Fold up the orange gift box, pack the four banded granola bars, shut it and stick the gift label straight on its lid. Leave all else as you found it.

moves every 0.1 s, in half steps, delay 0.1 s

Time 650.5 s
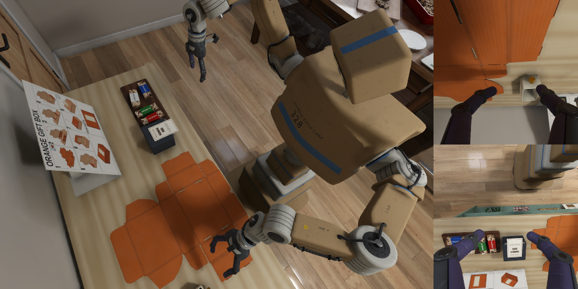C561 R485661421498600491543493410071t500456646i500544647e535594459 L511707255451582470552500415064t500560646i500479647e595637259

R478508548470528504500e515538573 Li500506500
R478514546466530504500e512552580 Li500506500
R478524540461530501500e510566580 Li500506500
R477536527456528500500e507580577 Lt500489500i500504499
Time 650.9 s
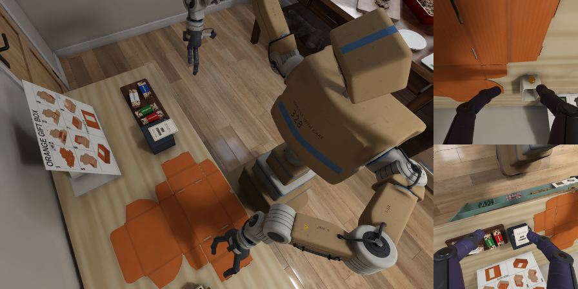C561 R480663430491594468524471407071t500456646i500544647e538605477 L511707255451582470552500415057t500560646i500486647e595637259

R477546509453526497500e501596570 Lt500480500i500513494
R479550483452522493500e491606557 Lt500489500i500502500
R478558459449520490500e479622541 Lt500495499
R476562432451514487500e467628522 Lt500496500
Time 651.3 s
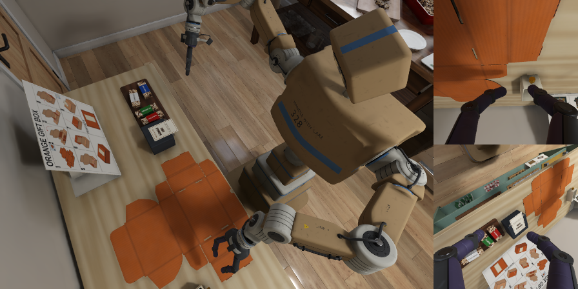C561 R474674429486578439506439421071t500456646i500544647e537629490 L511707255451582470552500415035t500545646i500493645e595637259

R477564407454508486500e455624496 Li500498501
R481568381460504484500e443622475 Lt500495500
R488566362471498487500e435610448 Lt500495500
R497560343483490490500e424586422 Lt500495500
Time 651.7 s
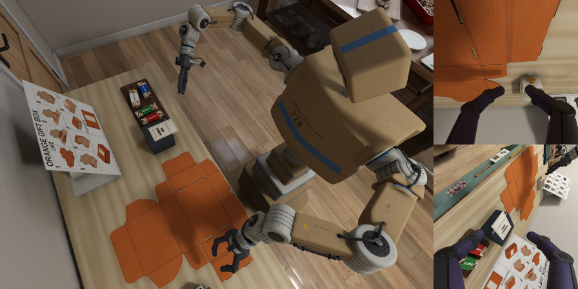C561 R468688407491556418494417444071t500456646i500544647e526654485 L511707255451582470552500415032t500539646i500491647e595637259

R510554331494484493500e420564400 Lt500495500
R521540327504480501500e422534387 Lt500495500
R533528331511478509500e429506381 Lt500495500
R540516335518476518500e437484373 Lt500495500
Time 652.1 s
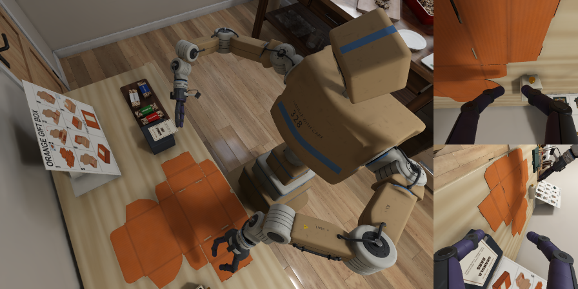C561 R471699370504554416498416446071t500456646i500544647e509663462 L511707255451582470552500415026t500533646i500491647e595637259

R543506351524476526500e448464369 Lt500494500
R538500371526478534500e459442372 Lt500494500
R528494394527480538500e476434380 Lt500494500
R516486416529484542500e491430388 Lt500494500
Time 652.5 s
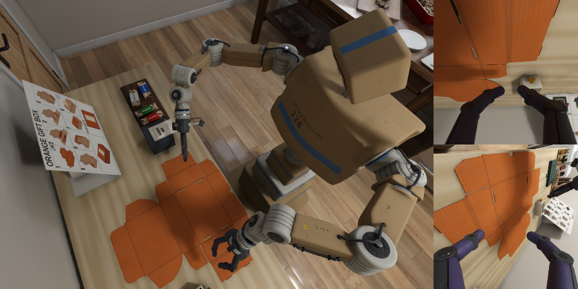C561 R478701339506568427525428435071t500456646i500544647e501652436 L511707255451582470552500415019t500526646i500491647e595637259

R504480434527488544500e501424402 Lt500494500
R494474450523490545500e513424413 Lt500494500
R487468462521492544500e519432428 Lt500494500
R482464472518496543500e523438435 Lt500494500
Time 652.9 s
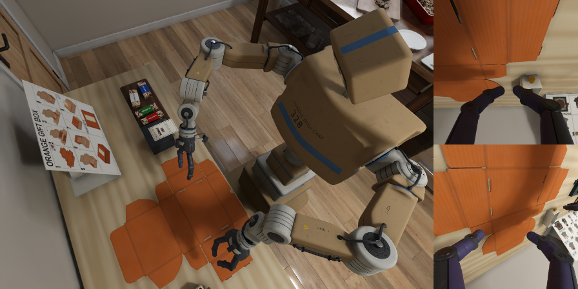C561 R477698326488580441551454427071t500456646i500544647e503636418 L511707255451582470552500415011t500518646i500491647e595637259

R479464479515498537500e524448445 Lt500494500
R482466487513498530500e523460456 Lt500495498i500507497
R485470492509500524500e519470465 Lt500497500i500499500
R491480496505500517500e512482478 Lt500499500
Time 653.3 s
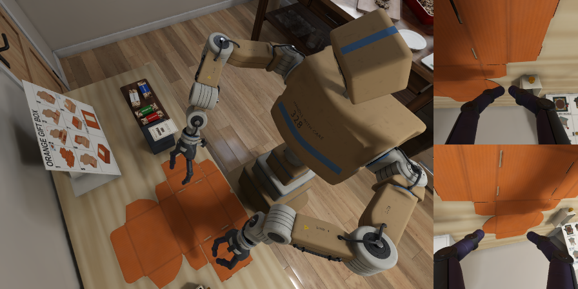C561 R472691322469581450561477424071t500456646i500544647e507626410 L511707255451582470552500415001t500511645i500493645e595637259

R498490499502500508500
R500494500
hold
hold
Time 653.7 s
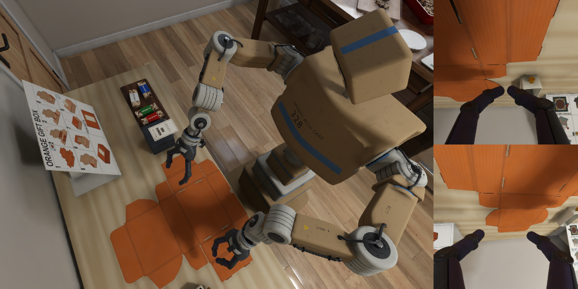C561 R471689321464580451562481424071t500456646i500544647e508625408 L511707255451582470552500415004t500511646i500490646e595637259

L502496501
hold
R503498503
R504498505
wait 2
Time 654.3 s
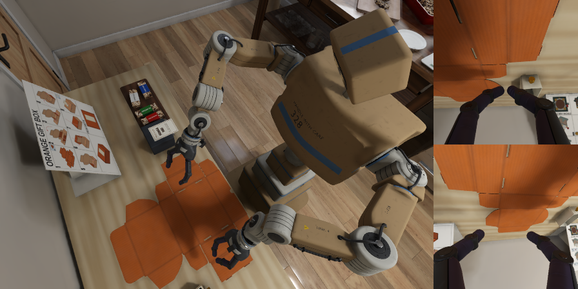C561 R471689322464580451562481424071t500456646i500544647e508625409 L511707255451582470552500415004t500511646i500490646e595637259

R502496501
hold
R496514501 L501508496
R484550502 L495530481
R476578503 L491546467
R472586504 L488552466
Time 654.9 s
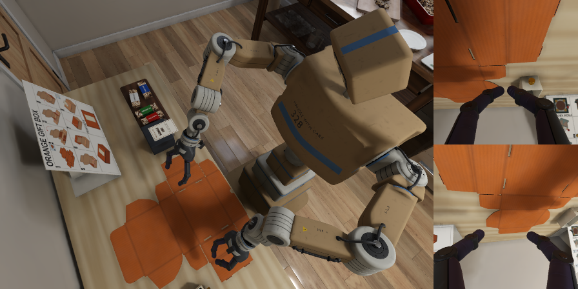C561 R468696322465580451562481424071t500456646i500544647e506631408 L510711252451582470552500415004t500511646i500490646e594641259

R472586504 L491550469
R473586506 L493544477
R478580504 L498538486
R488562503 L500530494
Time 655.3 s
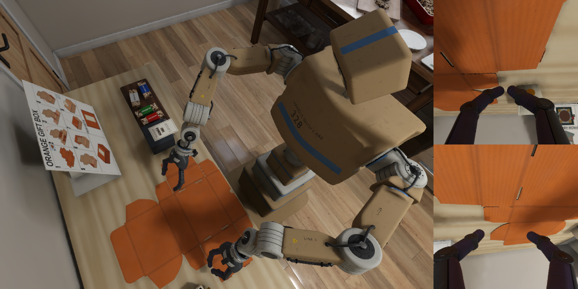C561 R462716322465580451562481424071t500456646i500544647e505643406 L507722246451582470552500415004t500511646i500490646e593648259

R495546504e504530484 L501524498
R499536502 L502520501
R502524501 L505516503
R502512501500500500500
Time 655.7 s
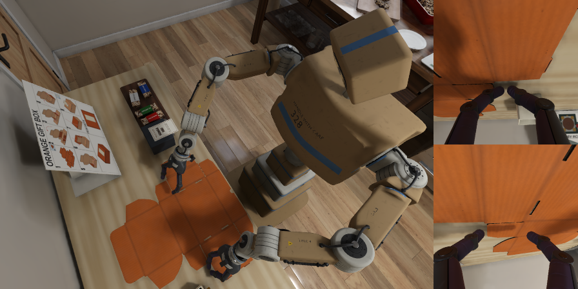C561 R460726322464580451562481424071t500456646i500544647e505648404 L507728245451582470552500415004t500510646i500490646e593651260

hold
L502504501
Rt500499501
hold
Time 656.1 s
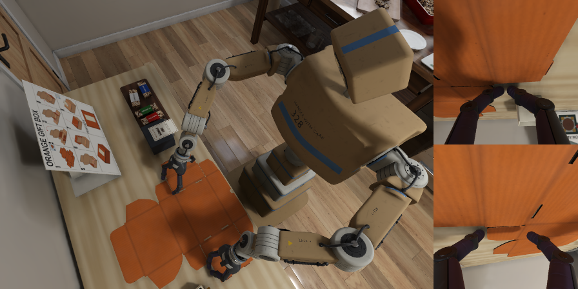C561 R460726322464580452562482424071t500456646i500544647e505649404 L507728245451582470552500415004t500510646i500490646e593651260

R512502507500500494500 L512504507503500495500
R530500518504498486500t500498501 L529502521509500487500
R548500528509498479500 L547500532513500480500t500501501
R555500532510500476500t500498500 L554500537513500480500
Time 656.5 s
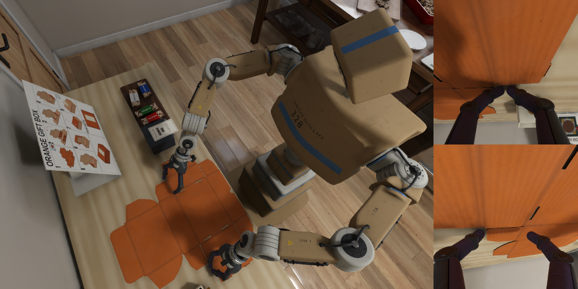C561 R464726324468583453562481424071t500456646i500544647e505646406 L510728247455585473552500415003t500510645i500490646e593649259

R557500534512500476500 L554502537513500480500
R555502534511500474500 L552502537514500477500
R552500531509500474500 L552502537514500477500t500502501i500499501
R555502532509500474500 L553502539514500477500
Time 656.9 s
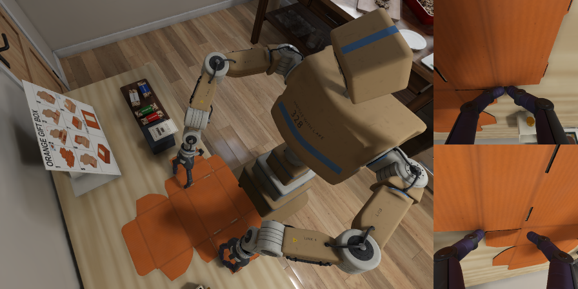C561 R474725330482590460559477422072t500455646i500544647e504643408 L521728255468593481552500415002t500509646i500491646e594647259

R550502529510500478500 L549502534513500480500
R543502525509500481500 L541502526510500483500t500503502i500498501
R537502519506500484500e500494500 L533502522509500487500
R532502518504500486500 L529502521507500488500e492494509
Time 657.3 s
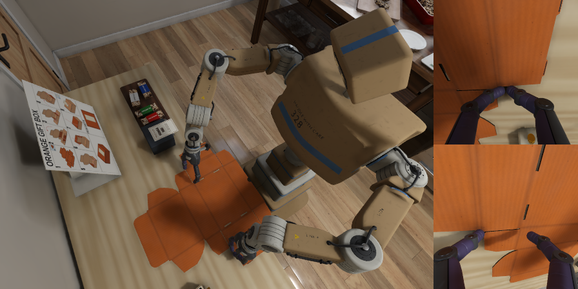C561 R484725335494594466556475421071t500456646i500544647e504641409 L529728261480597488552500415002t500510646i500491646e594646259

R529486515505496490500 L523488523507500490500t500503501i500498501e492474509
R525450507501490498500 L508456527507500496500e495450512
R535430505500476508500t500506494i500490486 L496442545511502501500t500500499i500499500e496448514
R560446508500454521500t500511488i500489485 L492460573516502504500i500501499e493472512
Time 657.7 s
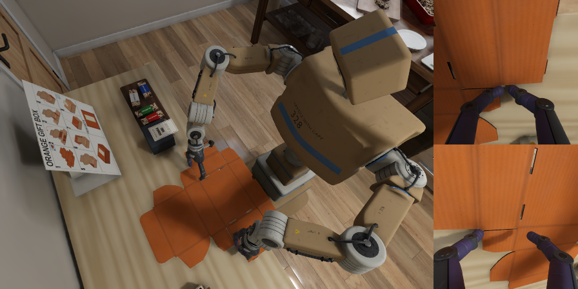C561 R489719337499595468560475424072t500455646i500543646e504635411 L532722266484598493552502415007t500512647i500489647e593637260

R582476512500436529500t500511491i500496498 L491488592520502505500t500498499
R591488512501430533500t500508498i500492500 L491500598521504507500
R591488512501432533500t500498499i500499496 L490502596521504507500
R593488511501430533500t500497498 L491504598521502507500
